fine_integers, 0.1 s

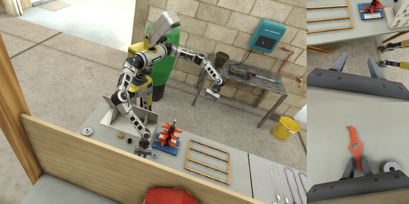R 488 -514 16, 31 -40 -86, -79 -62 0, 22. L 576 145 219, -1 -50 -87, -100 1 0, 60. Base. Camera 812 -1104 1169, -37 65 -66, 76 62 18
48840,-51350,1615,25428,-12399,6841,2225,57580,14496,21903,19169,-19333,5136,6043,0,0,0

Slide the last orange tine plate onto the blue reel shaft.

48841,-51350,2515,25427,-12384,6833,1227,57577,14491,21904,19168,-19333,5136,6043,-10,5,-2
